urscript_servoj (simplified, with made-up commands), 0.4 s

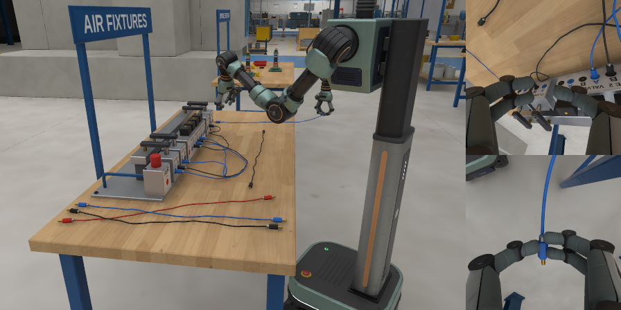R joints -4 57 85 57 -83 11, 400 -556 14, 0 0 -100, 97 -25 0, 5, tips 0 -13 129, 12 8 131, -12 10 131. L joints 33 -8 95 10 -111 -84, 601 127 181, 27 -28 -92, 8 96 -27, 23, tips 0 21 130, 12 -19 130, -12 -19 131. Torso joints 741. Base. Camera -404 1429 584, 55 -75 -37, -81 -59 -1
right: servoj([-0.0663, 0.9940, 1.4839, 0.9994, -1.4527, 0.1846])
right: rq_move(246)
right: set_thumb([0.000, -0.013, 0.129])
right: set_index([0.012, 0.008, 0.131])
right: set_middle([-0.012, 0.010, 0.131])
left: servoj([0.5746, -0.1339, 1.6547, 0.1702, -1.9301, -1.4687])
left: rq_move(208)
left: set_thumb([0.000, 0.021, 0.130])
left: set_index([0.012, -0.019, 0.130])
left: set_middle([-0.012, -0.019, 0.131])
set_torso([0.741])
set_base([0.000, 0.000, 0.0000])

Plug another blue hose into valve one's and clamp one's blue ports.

right: servoj([-0.1707, 1.0454, 1.6011, 1.0408, -1.4116, 0.2808])
right: rq_move(255)
right: set_thumb([0.000, 0.011, 0.108])
right: set_index([0.012, -0.009, 0.119])
right: set_middle([-0.012, -0.012, 0.115])
left: set_index([0.012, -0.020, 0.130])
set_base([0.018, -0.017, -0.0075])
